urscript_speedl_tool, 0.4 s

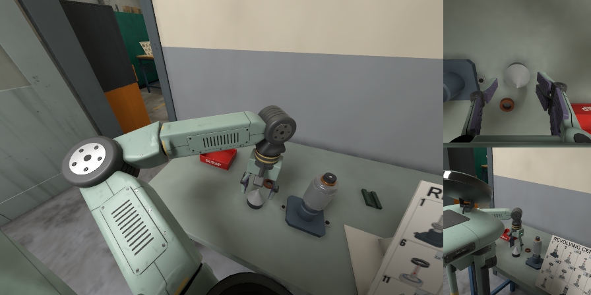R 119 413 293, 0 100 -1, -91 0 42, 74. Base. Camera 481, 0 62 78, 100 0 0

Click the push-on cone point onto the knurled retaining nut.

speedl(in_tool([0.000, 0.001, 0.089, 0.00, 0.00, 0.00]), a=5)
rq_move(98)
set_base([0.000, 0.000, 0.000])
